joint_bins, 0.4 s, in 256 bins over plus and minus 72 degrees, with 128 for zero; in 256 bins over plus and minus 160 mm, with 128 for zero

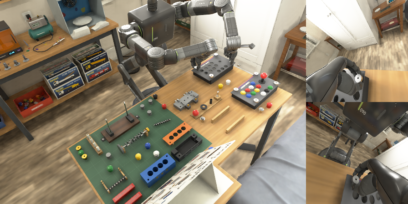R joints 97 10 -88 77 125 -96 -96, 415 23 864, 0 -1 -100, -96 26 0, 19, tips 15 30 125, 24 63 126, 6 64 125, -10 40 66, -21 39 59. L joints 115 18 -122 70 107 -108 168, 538 219 864, 0 0 -100, 57 -82 0, 20, tips 15 -27 124, 24 -61 126, 6 -63 125, -10 -40 66, -22 -39 59. Torso joints 194. Base. Camera 1192 -866 1735, -59 40 -70, 64 77 -10

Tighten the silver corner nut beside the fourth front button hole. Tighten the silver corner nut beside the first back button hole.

128 138 129 139 127 146 153 5 129 135 125 128 125 127 128 124 127 128 128 125 129 128 126 132 132 127 144 115 135 111 7 129 119 125 127 134 126 128 133 126 128 128 124 129 127 125 128 128 128 128
